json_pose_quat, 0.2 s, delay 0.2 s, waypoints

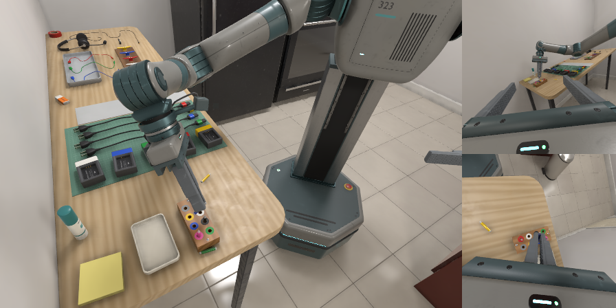R 683 -387 77, 17 44 -88, 89 31 33, 6. L 598 50 216, 14 -99 -7, -99 -14 -8, 128. Camera 965 -260 514, -71 -16 -69, -27 96 6
{"right": {"position": [0.683, -0.387, 0.077], "rotation": [0.052, -0.537, -0.808, -0.236], "gripper": 0.006}, "left": {"position": [0.598, 0.050, 0.216], "rotation": [0.425, 0.534, -0.500, 0.533], "gripper": 0.128}}

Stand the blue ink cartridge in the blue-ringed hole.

{"right": {"position": [0.689, -0.414, 0.076], "rotation": [0.115, -0.796, -0.550, -0.227], "gripper": 0.000}, "left": {"position": [0.598, 0.050, 0.215], "rotation": [0.424, 0.534, -0.500, 0.533]}}
